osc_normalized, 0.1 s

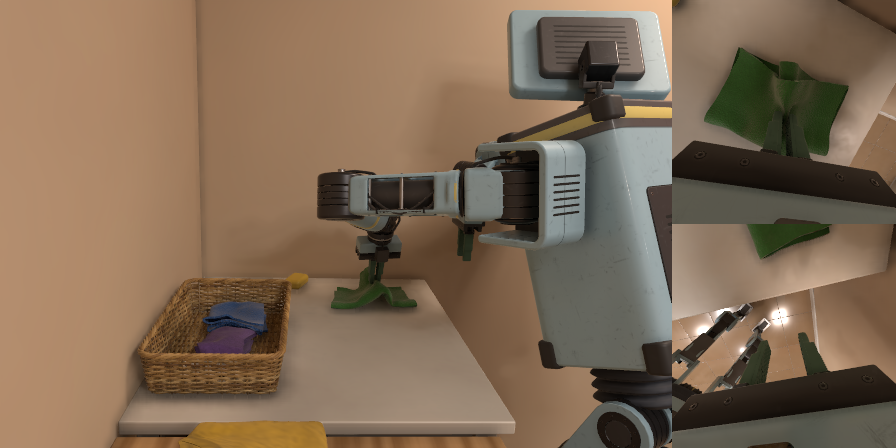R 407 -11 950, 0 -1 -100, 87 -49 0, 40. L 546 174 869, 23 -10 -97, -35 -94 1, 8. Base. Camera -576 1036 1337, 82 -53 -22, -54 -84 3

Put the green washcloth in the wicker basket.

[0.000, 0.000, 0.000, 0.000, 0.000, 0.000, 0.27, -0.007, 0.034, 0.125, 0.006, 0.009, 0.125, 0.92, 0.000, 0.000, 0.000]
